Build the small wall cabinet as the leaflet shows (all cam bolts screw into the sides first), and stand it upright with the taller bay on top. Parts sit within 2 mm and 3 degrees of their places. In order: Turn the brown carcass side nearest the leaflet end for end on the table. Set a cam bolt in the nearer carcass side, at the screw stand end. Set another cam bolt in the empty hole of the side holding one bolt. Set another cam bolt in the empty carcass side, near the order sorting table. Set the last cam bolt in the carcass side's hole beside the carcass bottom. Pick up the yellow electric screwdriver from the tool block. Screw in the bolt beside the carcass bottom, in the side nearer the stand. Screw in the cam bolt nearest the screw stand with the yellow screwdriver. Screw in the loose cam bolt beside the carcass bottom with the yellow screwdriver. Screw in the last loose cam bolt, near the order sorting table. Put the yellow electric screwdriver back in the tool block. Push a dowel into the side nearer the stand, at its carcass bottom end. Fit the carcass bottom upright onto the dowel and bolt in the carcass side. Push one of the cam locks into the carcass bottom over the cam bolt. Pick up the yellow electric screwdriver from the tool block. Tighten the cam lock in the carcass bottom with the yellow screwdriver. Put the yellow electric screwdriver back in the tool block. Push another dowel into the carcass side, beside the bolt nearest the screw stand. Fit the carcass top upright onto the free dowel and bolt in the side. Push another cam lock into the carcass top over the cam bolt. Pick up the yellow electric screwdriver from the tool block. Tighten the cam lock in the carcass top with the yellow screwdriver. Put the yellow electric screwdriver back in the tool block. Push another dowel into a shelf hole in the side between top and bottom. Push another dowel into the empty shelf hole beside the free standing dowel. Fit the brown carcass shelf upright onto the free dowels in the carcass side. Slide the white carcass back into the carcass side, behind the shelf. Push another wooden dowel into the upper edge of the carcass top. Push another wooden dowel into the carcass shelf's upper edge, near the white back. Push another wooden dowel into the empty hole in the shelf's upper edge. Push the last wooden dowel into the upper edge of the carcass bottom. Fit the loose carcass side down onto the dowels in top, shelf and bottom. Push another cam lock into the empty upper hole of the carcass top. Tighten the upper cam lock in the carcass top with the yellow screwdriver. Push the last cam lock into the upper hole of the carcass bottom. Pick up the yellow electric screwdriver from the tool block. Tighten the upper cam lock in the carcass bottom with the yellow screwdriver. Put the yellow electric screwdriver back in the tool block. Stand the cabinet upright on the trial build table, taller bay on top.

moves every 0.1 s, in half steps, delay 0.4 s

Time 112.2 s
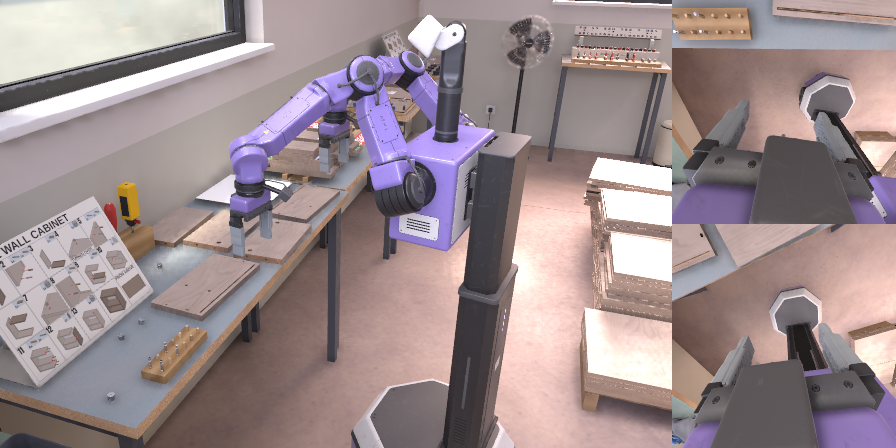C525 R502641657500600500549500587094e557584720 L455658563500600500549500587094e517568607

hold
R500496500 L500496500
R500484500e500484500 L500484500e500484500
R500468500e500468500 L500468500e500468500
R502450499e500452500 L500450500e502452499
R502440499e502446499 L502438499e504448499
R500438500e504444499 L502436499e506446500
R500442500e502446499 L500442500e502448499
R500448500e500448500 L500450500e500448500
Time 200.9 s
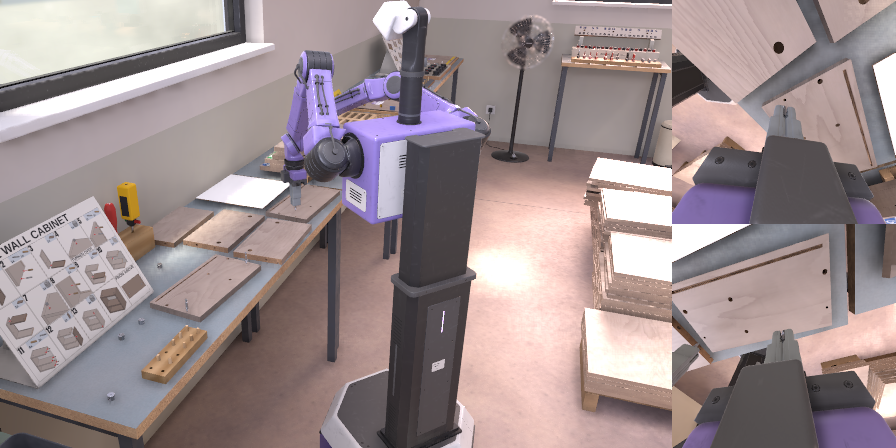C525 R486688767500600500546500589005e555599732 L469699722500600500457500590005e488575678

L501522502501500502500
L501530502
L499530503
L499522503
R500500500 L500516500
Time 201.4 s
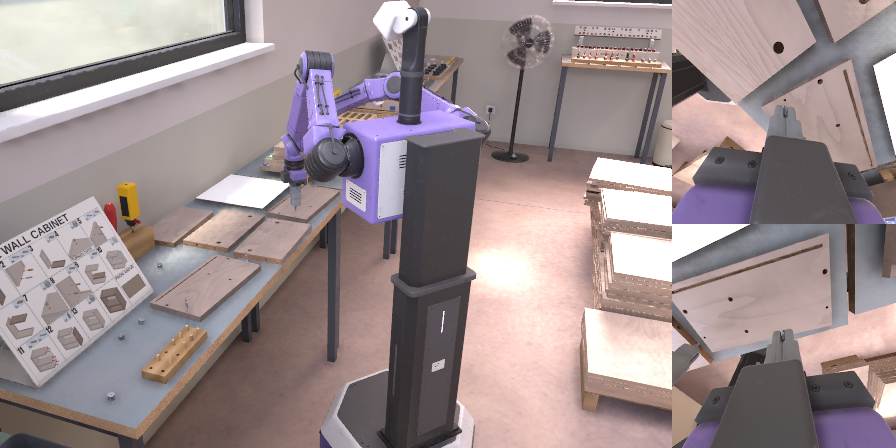C525 R486688767500600500546500589005e555599732 L469700722500600500457500590005e488576679

L500510500
hold
hold
L500502500
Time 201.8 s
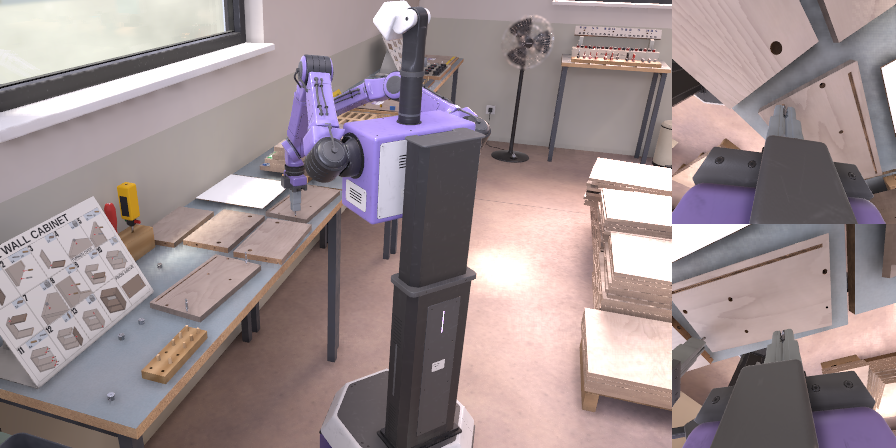C525 R486688767500600500546500589005e555599732 L469705723500600500457500590005e488579681

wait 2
L500502500500510500500
L500502500500528500500
L500502500500566500500
L500502500500600500500
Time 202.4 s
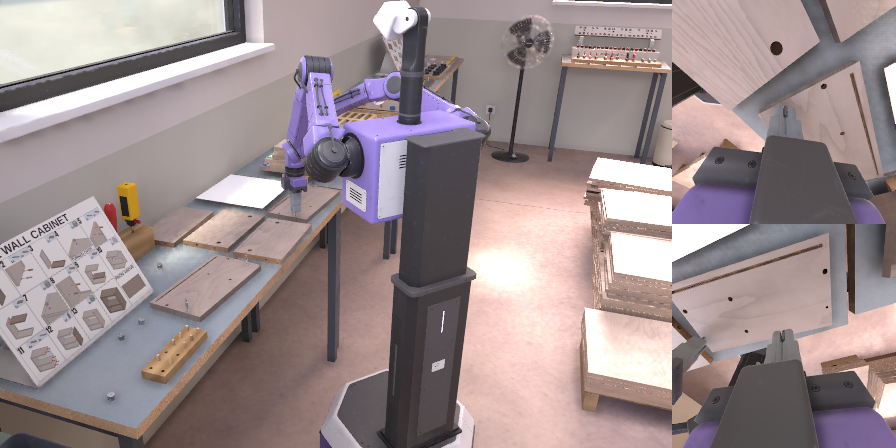C525 R486688767500600500546500589005e555599732 L469705722500600500457500590005e487580681

L500502500500626500500
L500502500500634500500
L500502500500636500500
L501502502500636500500
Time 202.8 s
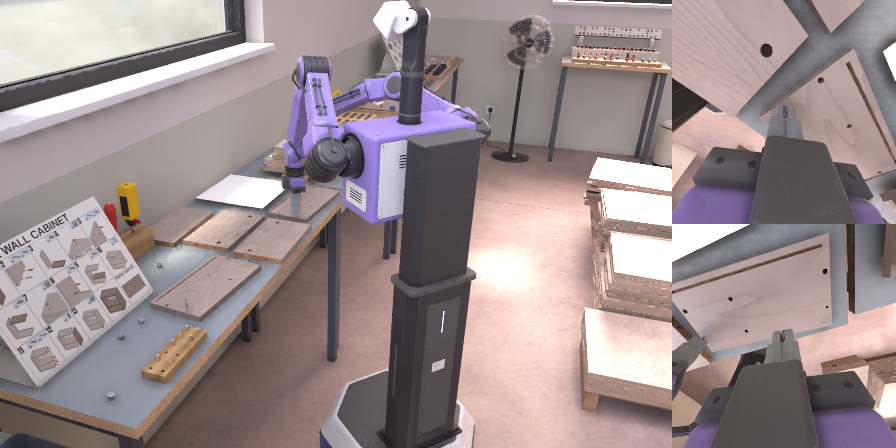C525 R486688767500600500546500589005e555599732 L469705722499600500478500598005e486579681

L501502502500636500500e436512483
L501502502500630500514
L501502502500592500500
L501502502500548500500
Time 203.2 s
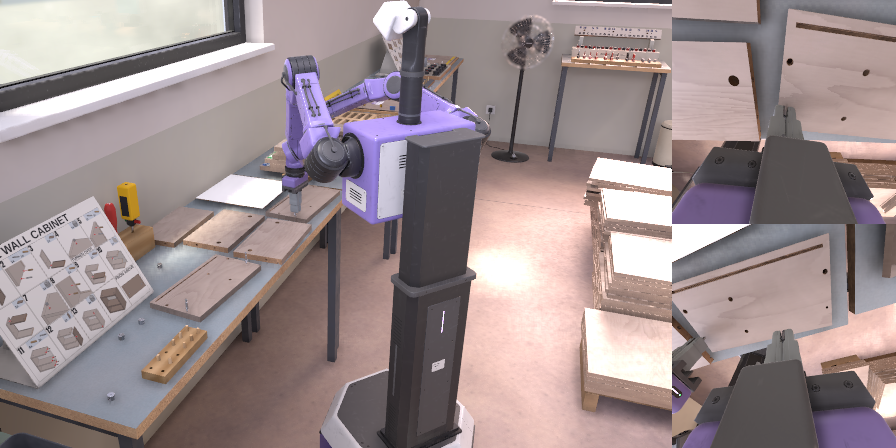C525 R486688767500600500546500589005e555599732 L469705722499600500554500584005e478579678

hold
hold
hold
hold
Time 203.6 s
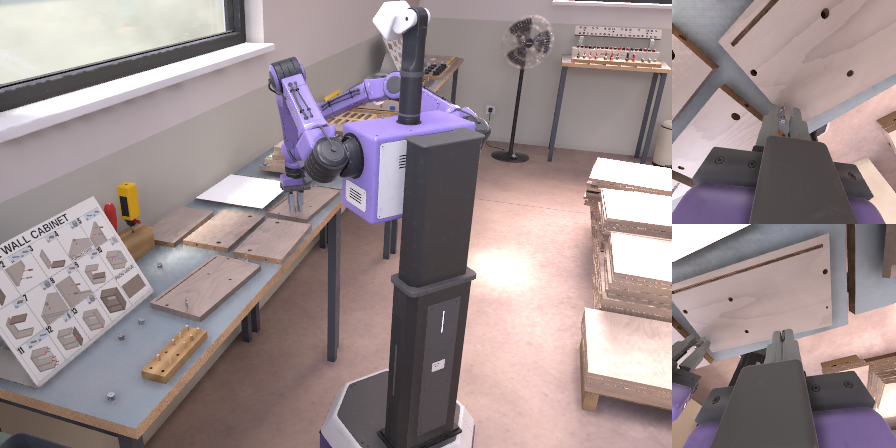C525 R486688767500600500546500589005e555599732 L469706722500600500595500530019e468581676

hold
hold
R514514525500494500500 L499468498
R529530552500490500500 L495436497
R544546580500484500500 L482400491
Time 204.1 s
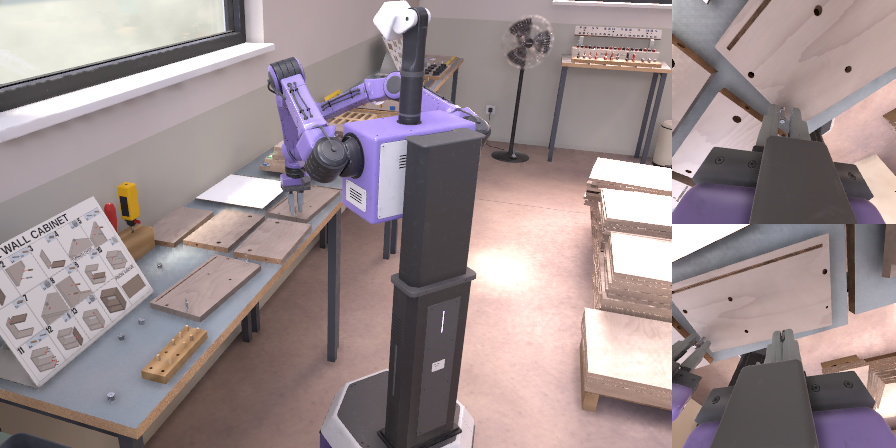C525 R486688767500600500546500589005e555599732 L469706723499600500596500528019e467581675

R547552590501482502500 L470382484
R545548582500482500500 L459372477
R534538563500486500500 L452368473e478450398
R520522536 L449366470
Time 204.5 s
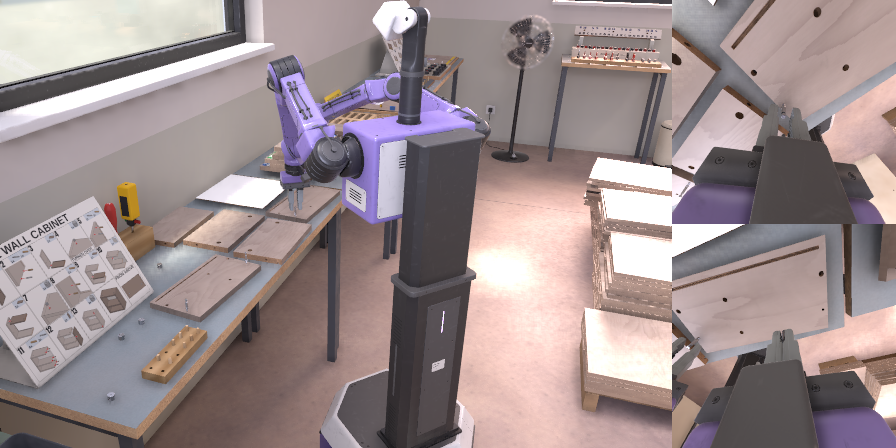C525 R488690771500600500543500590005e555601734 L468701722500600501596500528019e467578673

L447366471
L449366470
L449366470
L449366472
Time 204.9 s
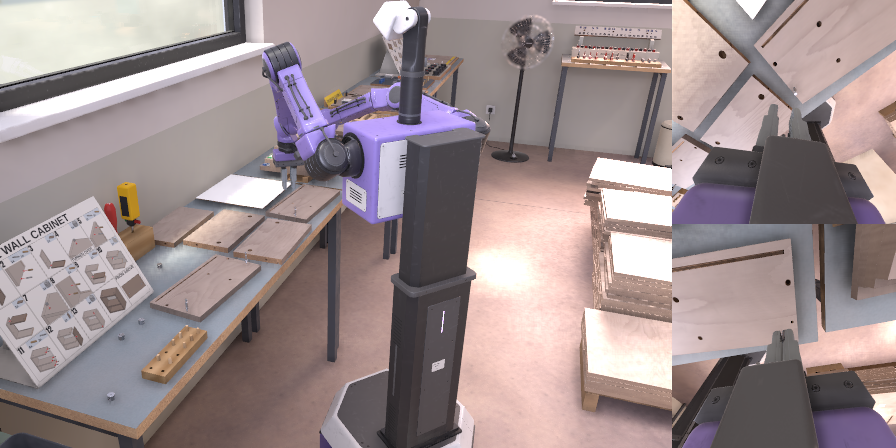C525 R495698785500600499534500594005e558611740 L463680719499600501596500528019e465568657

L449368472e502490434
L452374473e485502440
L454384475e459518444
L462404479e451526457
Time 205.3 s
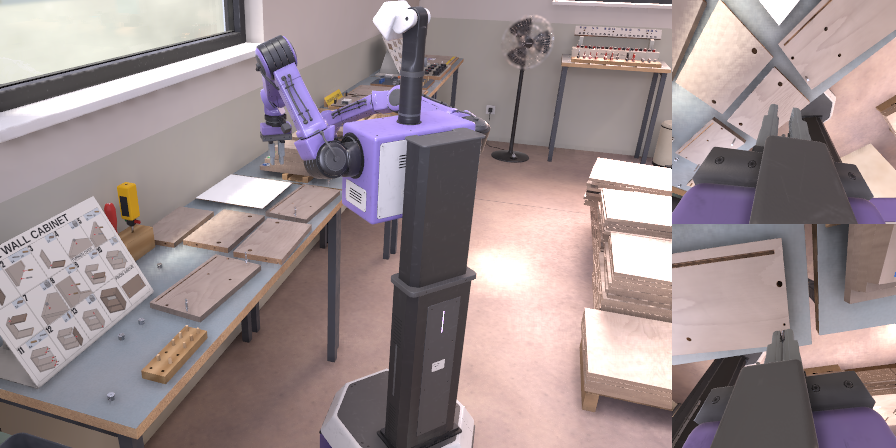C525 R496699787500600500533500594005e559612741 L454657714500600501596500528019e464562640

R500500500 L467428483e457524471
L480458490e477516486
hold
hold
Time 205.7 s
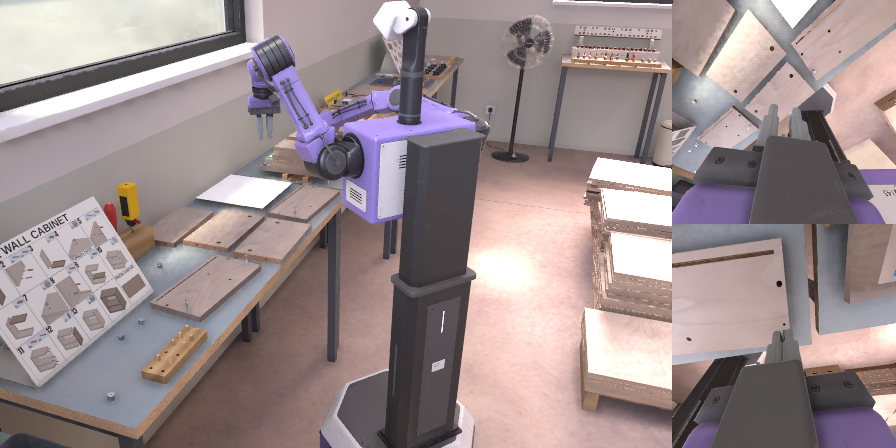C525 R497699787500600500533500594005e559612741 L446634709500600501596500528019e462562628

hold
hold
hold
hold
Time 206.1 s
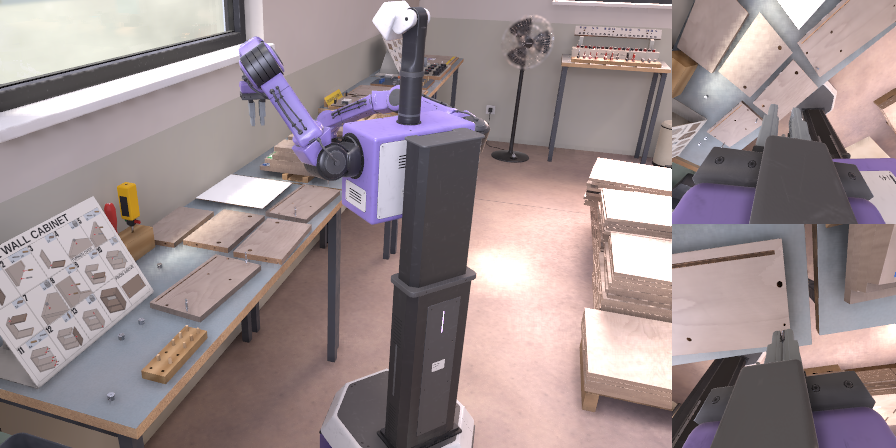C525 R496699787500600500533500594005e559612741 L441625707500600501596500528019e457565624

R500514500
R500526500
R500532500
R499526503
R500520500
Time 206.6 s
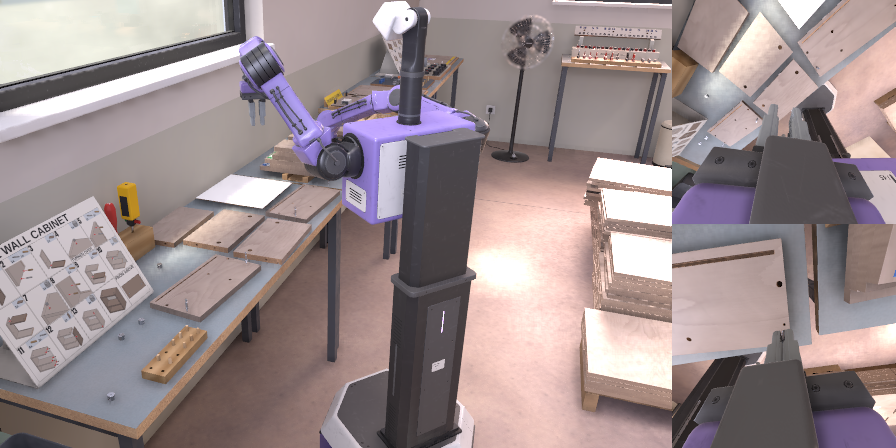C525 R496699787500600500533500594005e559612741 L441625707500600500596500528019e457565624

R500514500503500501500
hold
hold
hold
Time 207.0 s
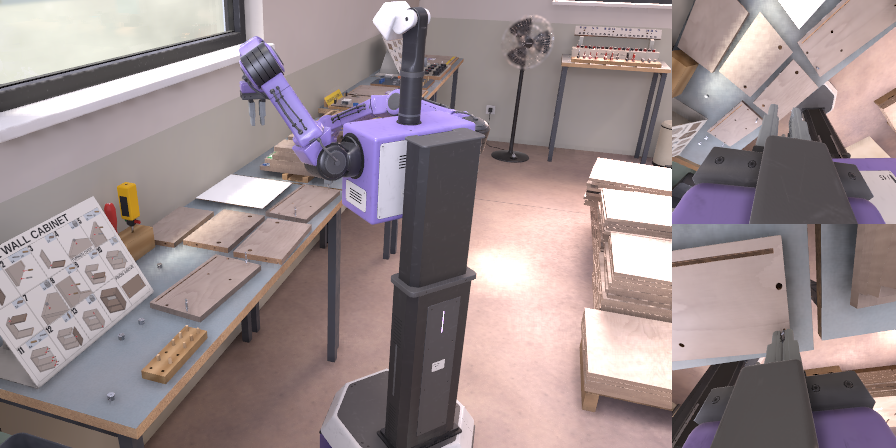C525 R496705787500600500533500594005e558616741 L441625707499600500596500528019e457565624

hold
R502502499
R504496499
hold
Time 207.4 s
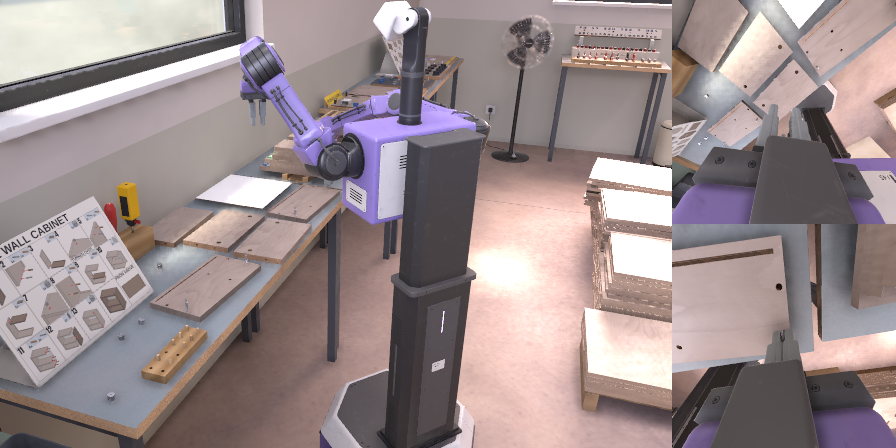C525 R496705787499600501533499594005e558616741 L442625707499600500596500528019e457565624

hold
hold
R500498500
hold
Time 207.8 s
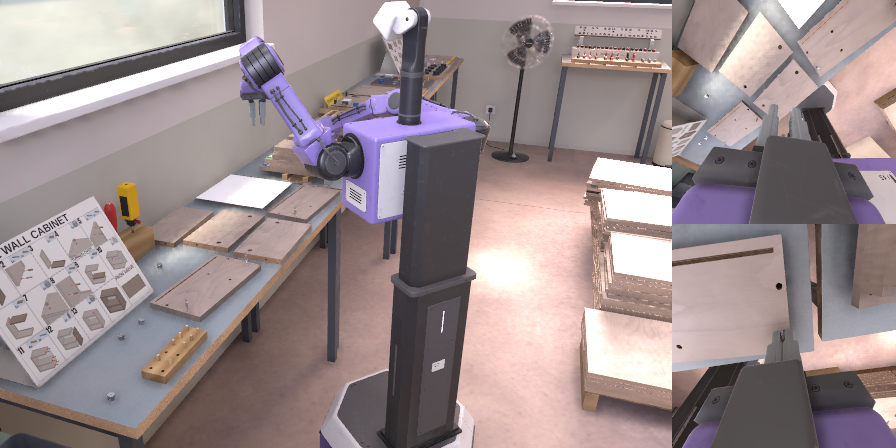C525 R497705787500600501533499595005e558615741 L441625707500600500596500528019e457565624

hold
R500502500
R502506499497500499500
R502508499
R502508499
hold
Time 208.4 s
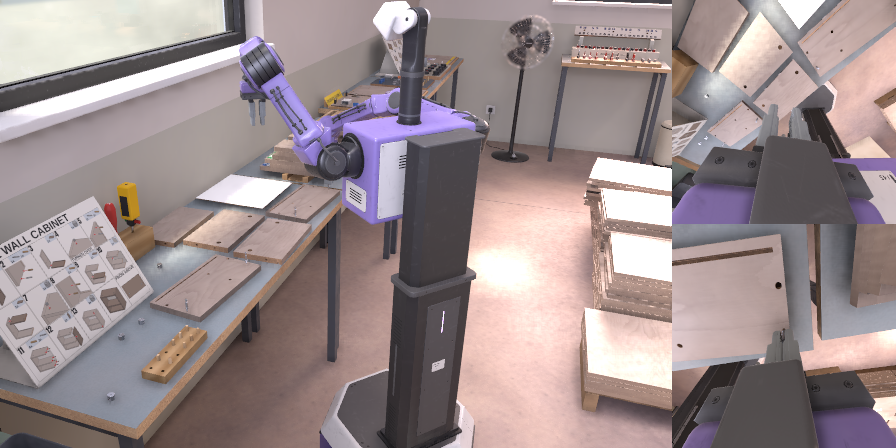C525 R497704787500600501533499594005e558615741 L441625707499600500596500528019e457565624

hold
R502502499
hold
hold
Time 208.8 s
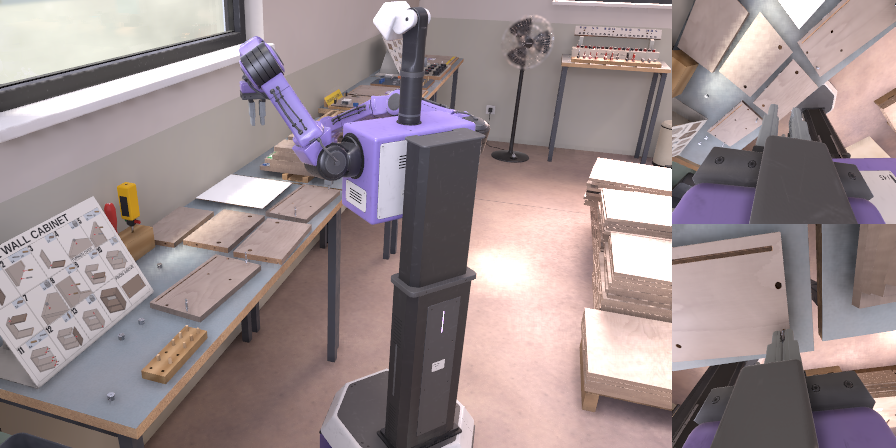C525 R497705787500600500533500594005e558616741 L441625707499600500596500528019e457565624

R502502499499510498500
R502502499499528498500
R502502499499566498500
R502502499500600500500
R502502499500626500500
R502502499500634500500
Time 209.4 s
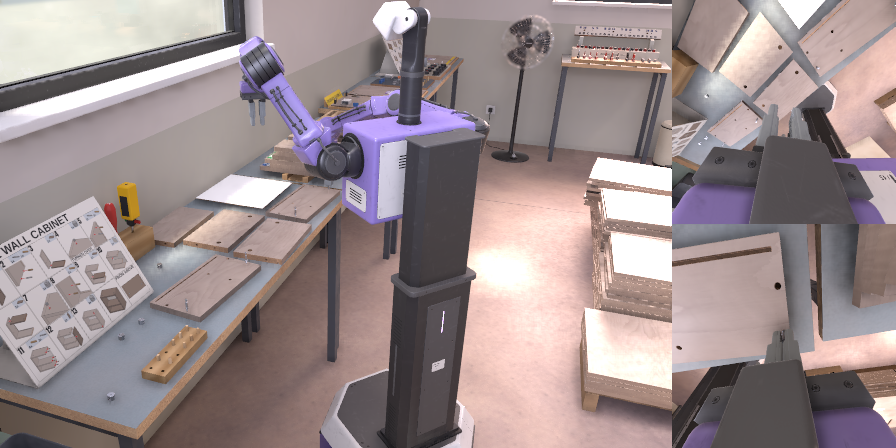C525 R497705787500600500536500593005e558616741 L441625707499600500596500528019e457565624

R500502500499636498500
R501502502501636497500
R501502502501636497500
R503502501501628497514
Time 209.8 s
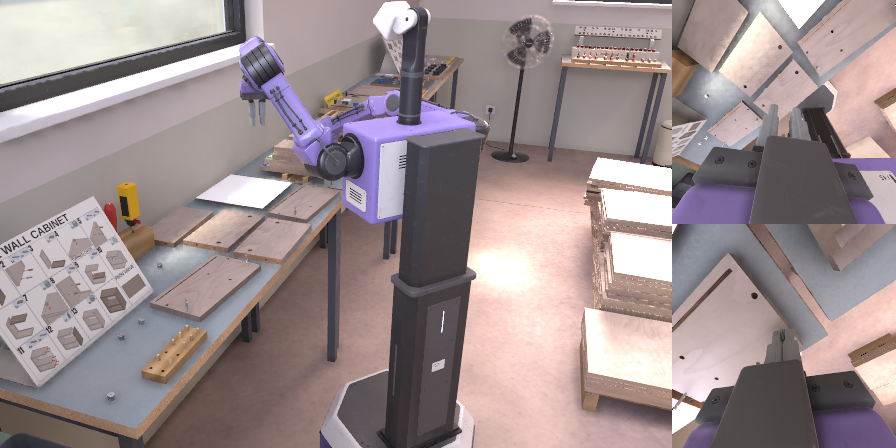C525 R497705787500600499582500558005e557616740 L441625707499600500596500528019e457565624

R503502501500590500500
R503502501500546500500
hold
hold
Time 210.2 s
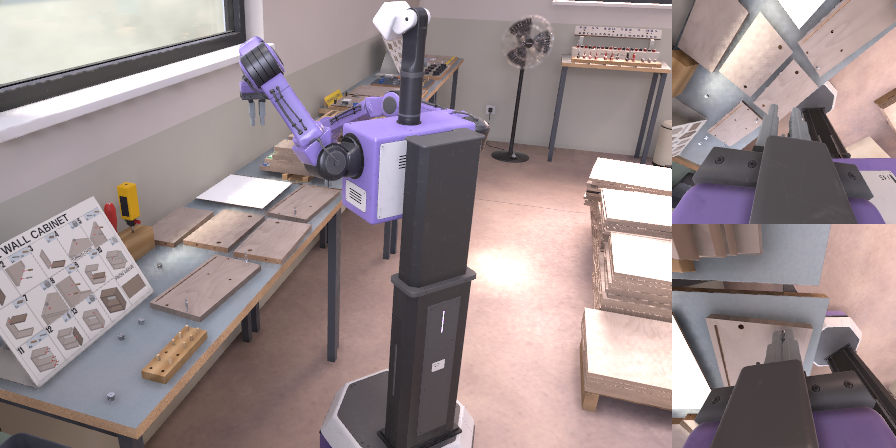C525 R497705787500600499598500480005e554615737 L441625707499600500596500528019e457565624

hold
R501466497500500500500 L466510500501492502540
R511432496 L431520501503484503540
R537398492e531392492 L389532499506474505540
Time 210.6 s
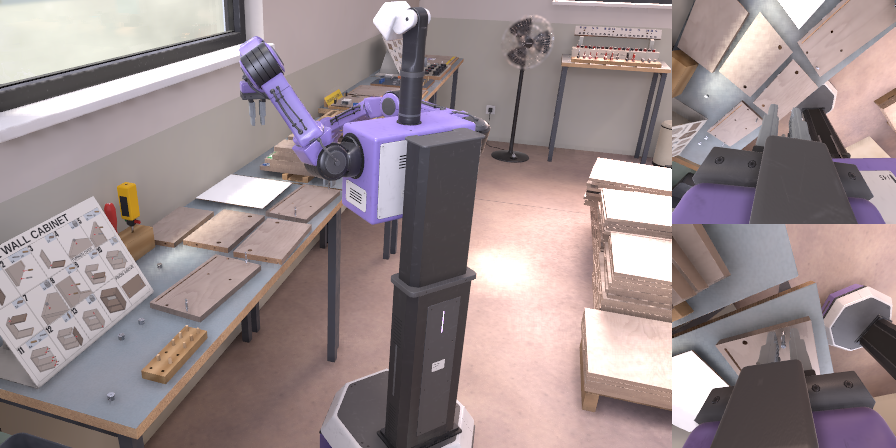C525 R497706787500600499587500452019e553615736 L441625707499600500596500528019e457565624

R567390487e550368486 L364538495508468506516
R591384482e567360479 L351542486509464508500
R603384480 L349542480509460508500
R607386479 L350544470507460510500e461536502
R607386479 L351546459507458510500e461536496
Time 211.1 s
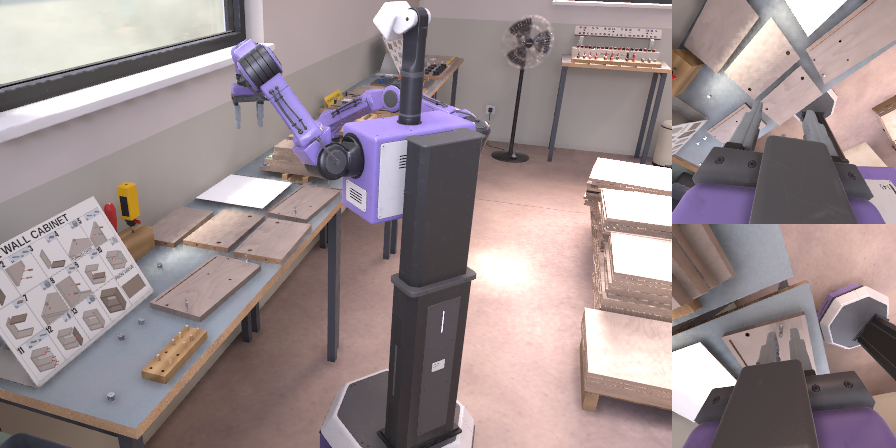C525 R499697787500600500587500451019e555606735 L432628707498600502594501535060e454567625

R606386477 L357548445509458510500e462536485
R606386477 L361546431509458510500e468536479
R609386478 L370546415509458510500e471534467
R609386478 L379544404509458510500e475534462
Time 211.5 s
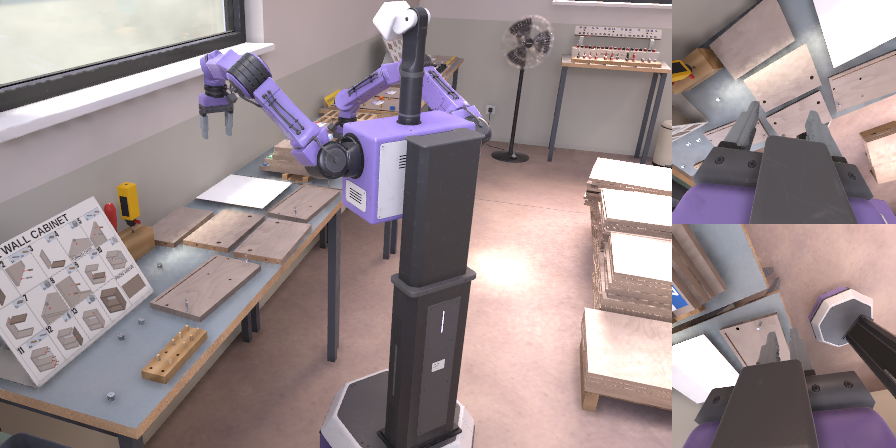C525 R515677784499600500587501451019e567582730 L406635704494600505583502556068e447572627

R609386480 L389544393509460510500e479532452
R603390480 L400542389507462510500e482530451
R583412484 L422534407505470509500
R559438488 L447524433504478505500
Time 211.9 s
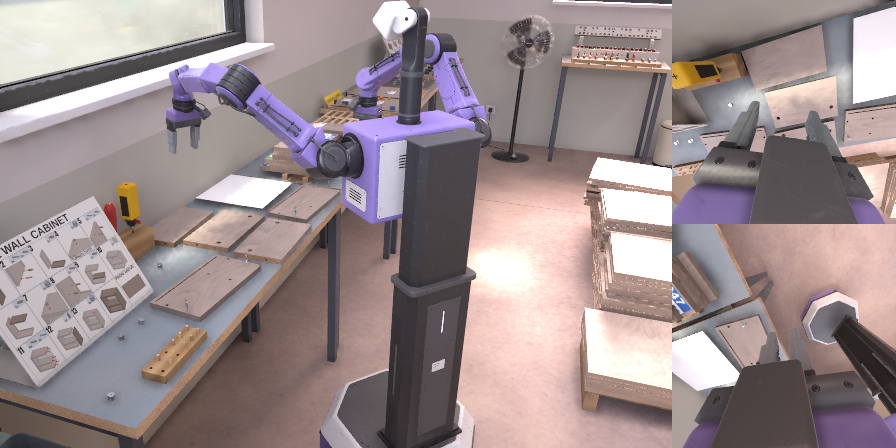C525 R533657780499600500587501451019e583567722 L382644693487599508566503575068e441579624

R542458493 L464516453503484503500
R536466495e537496490 L471512461501486504500
R533470492497498497500e594516531 L473512462501488504500
R537462492499500498500e633536557 L472512457503488503500
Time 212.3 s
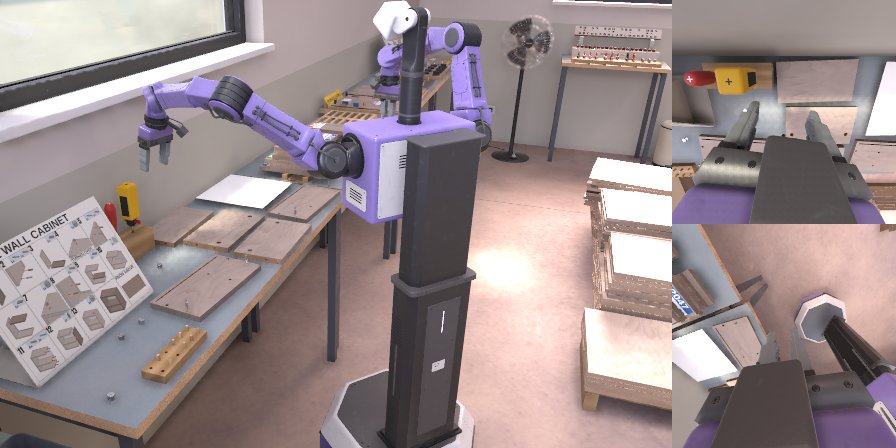C525 R551638777499600500587501452019e598558712 L364651675481598509548501588068e438584616

R542456495e639548561 L470514451503486503500
R540460500e601544541 L474512458503488503500
R523476499e553528523 L483508472501492502500
R506490498500500500500e519512509 Le503496501
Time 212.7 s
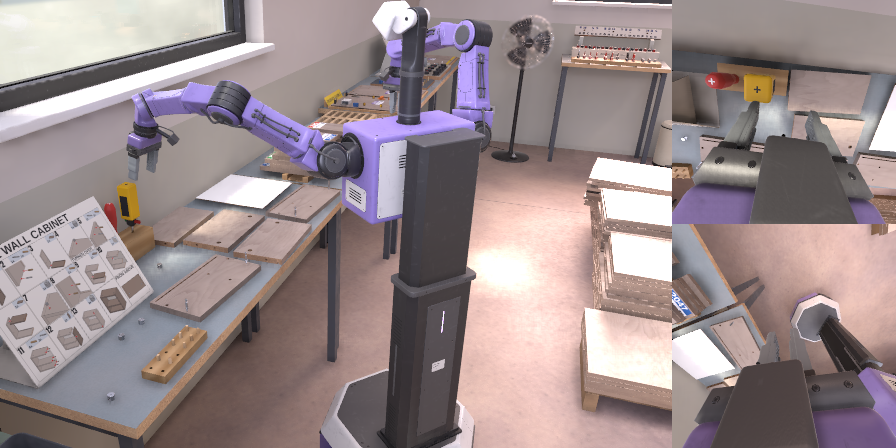C525 R558631775501600499588499452019e613559713 L357654666478597509539501592068e437587612

hold
hold
hold
L503498501
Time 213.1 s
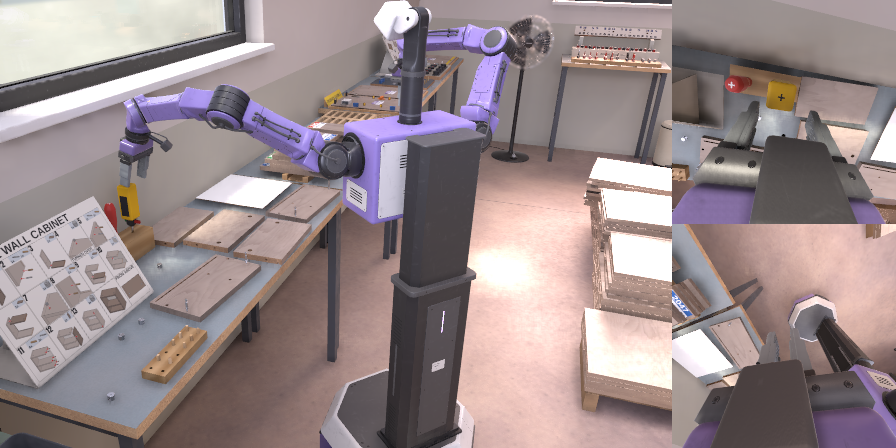C525 R564625775500600500587500451019e626565719 L354655660476597509533500594068e436588610

R502500499
R502500499
hold
hold
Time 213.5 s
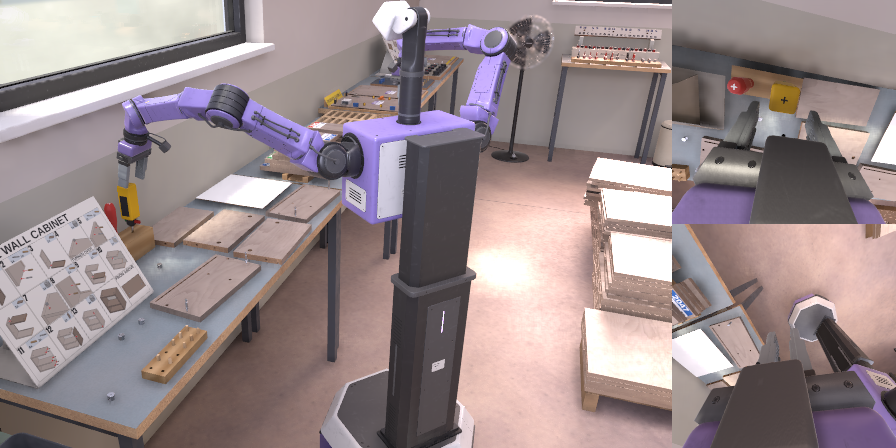C525 R564625775500600500587500451019e626565719 L353656659476597508533500594068e437587611

hold
L492526500500498500491
L484556503
L478578503501496502500
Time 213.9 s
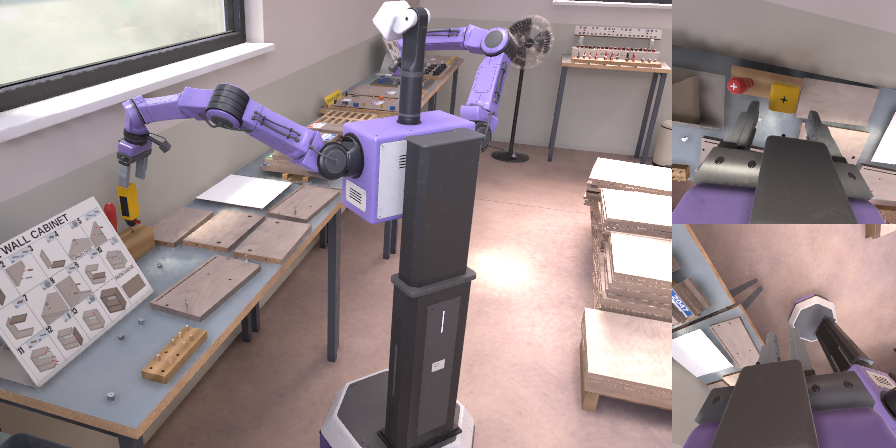C525 R564625775500600499587500451019e626565719 L353656660476597508533500594068e437587611

L477582505
L480572504
L484558503
L489548504e483532507
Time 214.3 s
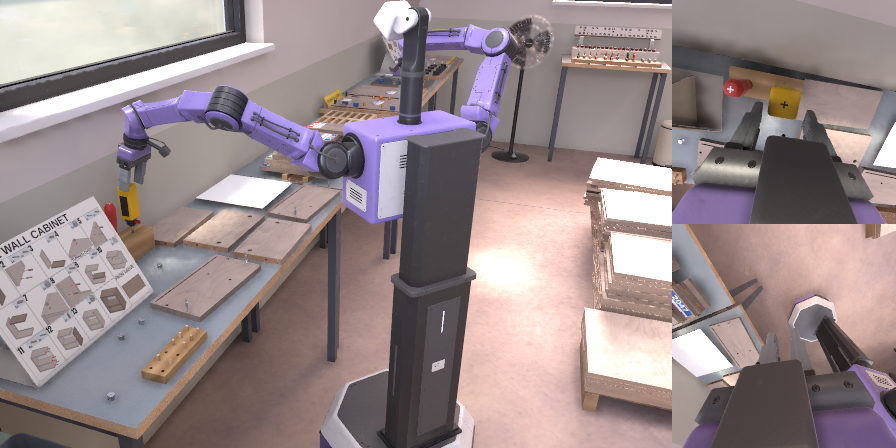C525 R564625775500600500587500451019e626565719 L352661660476597508532500595059e435589612

L490542503502498499500
L492530502
hold
hold
